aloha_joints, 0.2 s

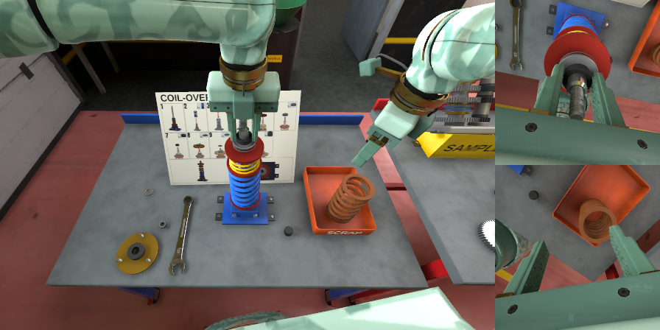R joints 131 72 -122 128 123 -92 41, 394 -303 308, 9 7 -99, 64 -77 0, 70. L joints 116 0 -103 83 138 -96 98, 455 -61 331, 1 0 -100, -17 -98 -1, 31. Torso joints 312. Base. Head -10 53. Camera 149 -13 639, 59 -11 -80, -17 -98 0
[2.016, 0.001, -1.790, 1.441, 2.402, -1.684, 1.717, 0.28, 2.285, 1.248, -2.129, 2.240, 2.151, -1.613, 0.722, 0.64, 0.312, 0.000, 0.000, 0.000, -0.176, 0.924]

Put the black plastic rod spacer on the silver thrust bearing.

[2.015, 0.000, -1.791, 1.440, 2.401, -1.683, 1.716, 0.00, 2.285, 1.248, -2.129, 2.239, 2.151, -1.613, 0.721, 0.64, 0.312, 0.000, 0.000, 0.000, -0.173, 0.926]
